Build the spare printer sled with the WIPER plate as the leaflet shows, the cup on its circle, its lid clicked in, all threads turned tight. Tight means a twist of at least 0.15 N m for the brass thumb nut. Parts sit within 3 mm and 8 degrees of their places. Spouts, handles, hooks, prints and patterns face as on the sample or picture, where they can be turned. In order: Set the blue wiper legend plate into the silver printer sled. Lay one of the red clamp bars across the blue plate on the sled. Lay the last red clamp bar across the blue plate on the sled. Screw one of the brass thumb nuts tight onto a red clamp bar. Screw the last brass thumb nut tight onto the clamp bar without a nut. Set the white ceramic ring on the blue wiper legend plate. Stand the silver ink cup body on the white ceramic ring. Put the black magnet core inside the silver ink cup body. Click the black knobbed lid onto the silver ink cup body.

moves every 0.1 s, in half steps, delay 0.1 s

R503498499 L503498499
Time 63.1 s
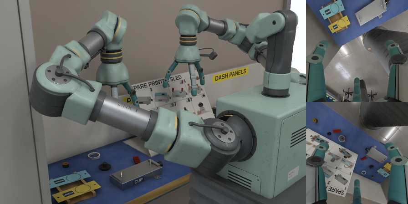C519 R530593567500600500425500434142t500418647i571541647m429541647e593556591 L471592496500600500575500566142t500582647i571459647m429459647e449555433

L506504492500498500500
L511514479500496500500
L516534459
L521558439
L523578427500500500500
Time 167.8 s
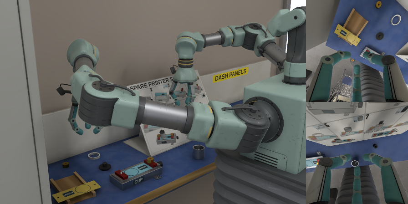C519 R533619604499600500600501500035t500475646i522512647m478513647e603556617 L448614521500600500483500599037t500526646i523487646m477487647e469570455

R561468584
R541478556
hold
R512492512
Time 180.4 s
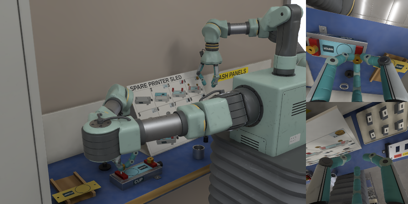C519 R565614650500600500599500483035t500475646i522512647m478513647e635553638 L473650527500600500482500402018t500517645i514492645m485491645e468595457

hold
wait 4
L501498498
L498502499497500501500
L498506499
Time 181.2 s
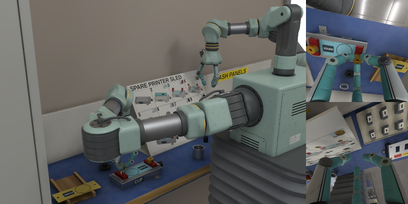C519 R565614650500600500599500483035t500475646i522512647m478513647e635553638 L473650527500600500482500402018t500517645i514492645m485491645e468595457

L500508500
L503510499
L503510499
L503510499
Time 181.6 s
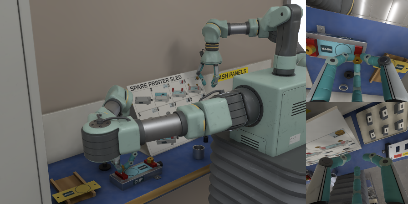C519 R565614650500600500599500483035t500475646i522512647m478513647e635553638 L472652527500600499482499402018t500517645i514492645m485491645e468595458

L503510499
L503508499
hold
hold
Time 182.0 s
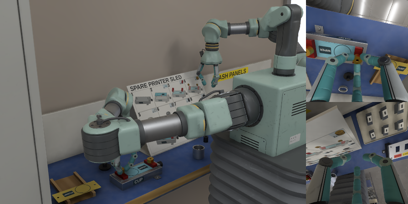C519 R565614650500600500599500483035t500475646i522512647m478513647e635553638 L472654527500600499482499402018t500517645i514492645m485491645e468596458

L503496499
Lt500488494
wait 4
L503498499500544500500
L503498499500590500500
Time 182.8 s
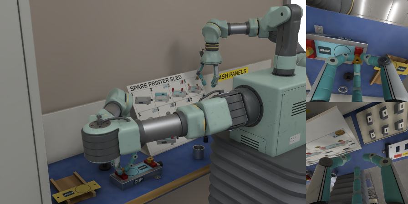C519 R565614650500600500599500483035t500475646i522512647m478513647e635553638 L472654527500600499482499402018t500517645i513492645m485491645e468596458

L504498497500630500500
L502498496500648500500
L502498496500654500500
L502498496500658500500i488508493
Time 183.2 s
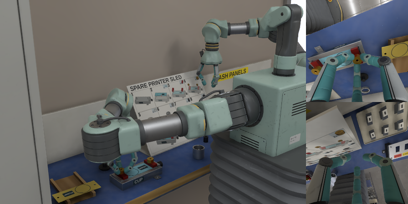C519 R565614650500600500599500483035t500475646i522512647m478513647e635553638 L472654527499600499429499429018t500517645i513492645m485491645e468595457

L501498498500658500500
L501498498500658500500
L501498498500658500500
L501498498500658500500
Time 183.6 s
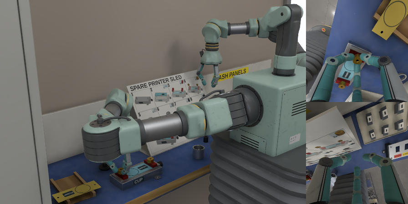C519 R565614650500600500599500483035t500475646i522512647m478513647e635553638 L472654527499600500400499501018t500517645i513492645m484491645e468595457

L501498498502660501500
L501498498502660501500
L503498499502658501500
L502498501500658500500
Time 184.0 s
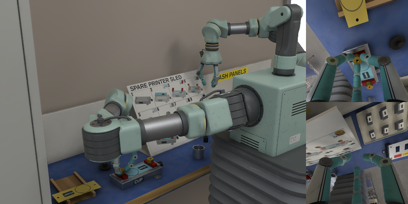C519 R565614650500600500599500483035t500475646i522512647m478513647e635553638 L472654527500600501432499573018t500517645i513492645m484492645e469594456

L502498501499658502500
L502498501500658500500
L502498501500660500500
L502498501500658500500t499488494i489509493m513507493
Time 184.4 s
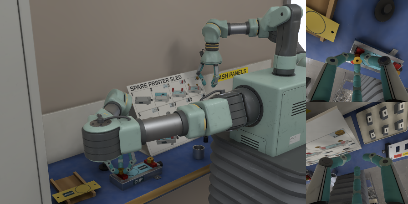C519 R565614650500600500599500483035t500475646i522512647m478513647e635553638 L472654527500600501505499600018t500517645i513492645m484492645e469594456

L503498499500660500500
Re496502500 L503498499500658500500e496494507
L504498500500658500500
L504498500500658500500t499488494i488507493m512508494
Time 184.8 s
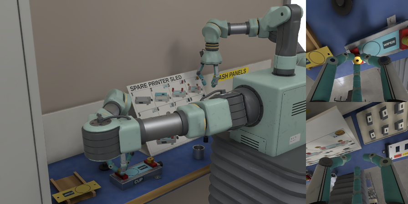C519 R565614650500600500599500483035t500475646i522512647m478513647e635553638 L472654527501600500581499558018t500517645i514493645m485491645e468594457

L504498500500658500500
L504498500500660500500
L504498500500660500500
L504498500500652500500
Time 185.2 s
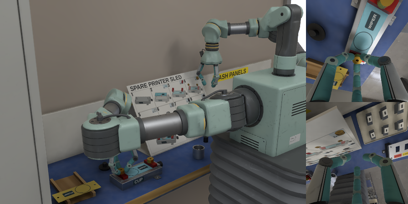C519 R565614650500600500599500483035t500475646i522512647m478513647e635553638 L472654527501600500600499492018t500517645i514492645m485491645e468593457

L503498499500614500500
L503498499500570500500
hold
hold
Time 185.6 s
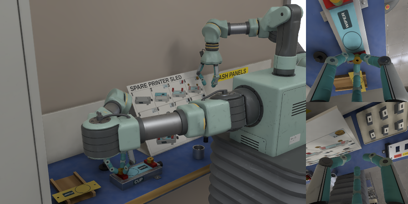C519 R565614650500600500599500483035t500475646i522512647m478513647e635553638 L472654527501600499579499439018t500517645i514492645m485491645e468593457

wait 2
Lt499491496i491506496m509507496
Lt500497499i497502499m503502499
Lt500501500i501500500m499500500
Lt500502500i502499500m498499500
Lt500503500i503498500m497498500
Lt500503500m497498500
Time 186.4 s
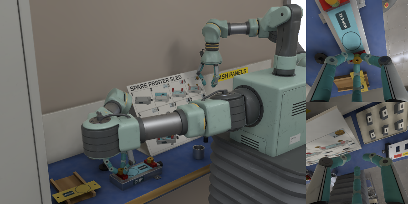C519 R565614650500600500599500483035t500475646i522512647m478513647e635553638 L472654527501600499577499437021t500519646i515491646m484490646e468593457

Li502499500
Lt500502500i503498500m498499500
L503496499500492500500t500502500i503498500m498499500
L503496499502454501500t500502501i503498501m498499501
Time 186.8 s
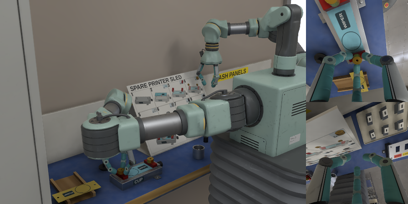C519 R565614650500600500599500483035t500475646i522512647m478513647e635553638 L472654527501600499578499437029t500523646i519489646m480488646e468593457

L503494499502408501500t500502501
L504494497501370503500
L504494497501350503500
L504494497499340502500
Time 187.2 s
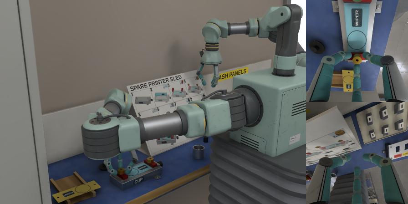C519 R565614650500600500599500483035t500475646i522512647m478513647e635553638 L472654527501600500597499474033t500524647i521488647m479487647e468593457

L503494499502338501500
L503496499500336500500
L503496499500336500500
L503496499500336500500
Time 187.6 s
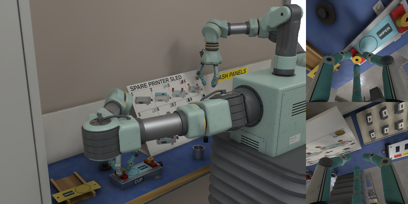C519 R565614650500600500599500483035t500475646i522512647m478513647e635553638 L472654527500600500579500561033t500524647i521488647m479487647e468594457

L503498499500336500500e496498504
L503498499500336500500
L503498499500334500500
L503496499500334500500
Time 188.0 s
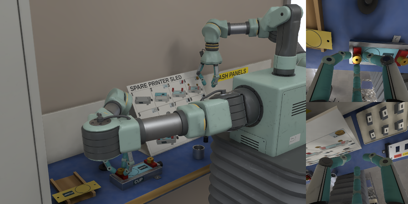C519 R565614650500600500599500483035t500475646i522512647m478513647e635553638 L472654527500600500518500598033t500524647i521488647m479487647e468594457

L503496499499334502500
L503496499499336502500
L504498500500336500500
L504498500500336500500
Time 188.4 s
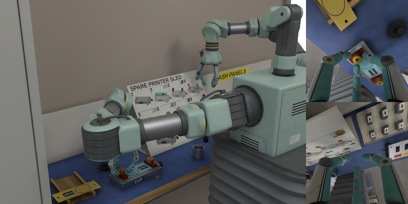C519 R565614650500600500599500483035t500475646i522512647m478513647e635553638 L472654527500600500439500579033t500524647i521488647m479487647e468594457

L503498499500336500500
L503496499500336500500
L503496499500336500500
L503496499500336500500
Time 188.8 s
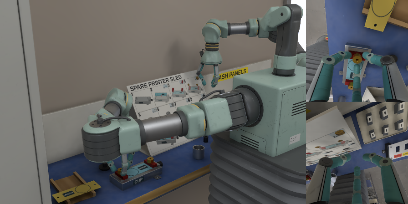C519 R565614650500600500599500483035t500475646i522512647m478513647e635553638 L472654527500600500400500509033t500524647i521488647m479487647e468595457

L503498499500336500500
L503498499500336500500
L503500499500334500500
L503500499500334500500e497502505
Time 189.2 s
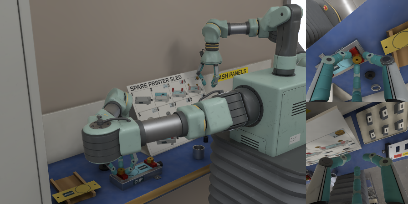C519 R565614650500600500599500483035t500475646i522512647m478513647e635553638 L472654527500600500434500425033t500524647i521488647m479487647e469596457

L503500499500342500500
L503500499500382500500
L503498499500428500500
hold
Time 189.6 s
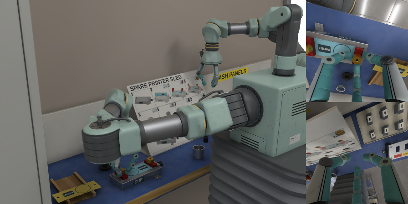C519 R565614650500600500599500483035t500475646i522512647m478513647e635553638 L472654527500600500492500400033t500524647i521488647m479487647e469596457

hold
hold
hold
Lt500496500i496502500m504503500
Lt500495500i495503500
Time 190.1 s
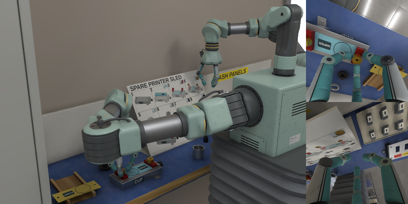C519 R565614650500600500599500483035t500475646i522512647m478513647e635553638 L472654527500600500501500400033t500524647i521488647m479487647e469596457

L503496499t500495500m505503500
Lt500495500i495503500m505503500
Lt500499499i498501499m502501499
Lt500495498i492505496m507504496
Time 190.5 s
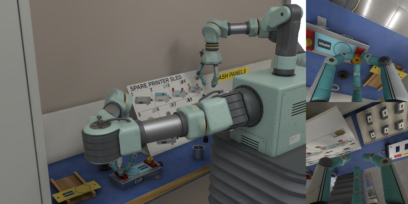C519 R565614650500600500599500483035t500475646i522512647m478513647e635553638 L472654527500600500501500400022t500519647i517491647m483490647e469596457

Lt500490495i486508492m513508492
Lt500487494i483510490m516509491
hold
Li483509490
L503494499500506500500
L503494499500546500500
L503496499500590500500
L503496499500630500500
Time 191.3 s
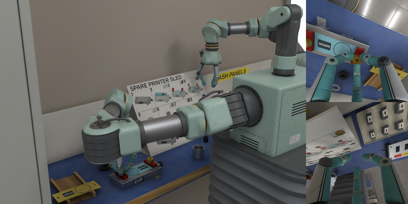C519 R565614650500600500599500483035t500475646i522512647m478513647e635553638 L472654527501600500492500400018t500516645i515491646m485492646e469596457

L503496499500650500500
L503496499500658500500t500488494i483510490m517508491
L504496500500662500500i483511489m518509490
L504496500502664501500
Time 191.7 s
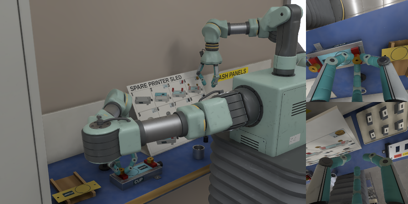C519 R565614650500600500599500483035t500475646i522512647m478513647e635553638 L472654527501600500427500431018t500516645i514491646m485492646e468596457

L504496500502664501500m518508490
L504496500502664501500
L504496500500664500500
L504496500499664502500
